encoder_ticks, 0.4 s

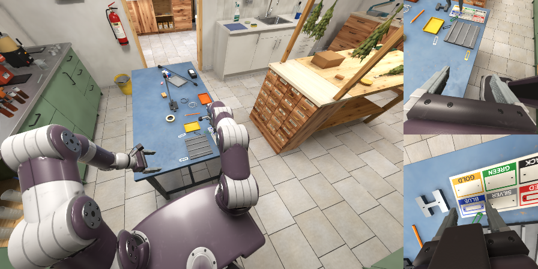R joints 22 62 35 33 -11 43 86, 561 -418 49, 6 -16 -98, -98 16 -9, 65. L joints 1 26 31 107 78 44 15, 405 42 183, 6 -68 -73, -100 0 -8, 94. Torso joints 798. Camera 10 -35 845, 53 -27 -80, -45 -89 0
2293,2756,2446,2427,1922,2539,3026,65,2059,2348,2403,3266,2938,2548,2218,94,798

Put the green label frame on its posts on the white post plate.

2305,2638,2523,2503,2139,2466,3096,30,2059,2349,2403,3266,2938,2548,2219,94,798
